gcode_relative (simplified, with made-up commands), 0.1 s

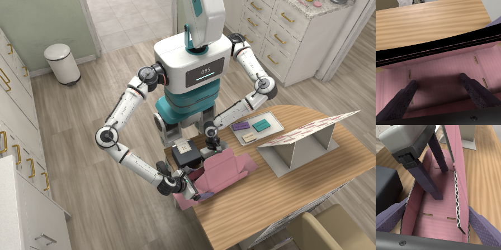R 454 -190 36, 1 71 -70, 100 0 2, 128. L 455 -92 19, 51 -5 -86, -10 -100 0, 104. Base. Camera 834 -520 1183, -50 31 -81, 52 85 1

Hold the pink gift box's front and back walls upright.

T1 G91 G1 X2.0 Y-0.8 Z-3.5 A0.0 B0.0 C0.0 S127.2
T2 G91 G1 X0.0 Y0.0 Z0.0 A0.0 B0.0 C0.0 S104.3
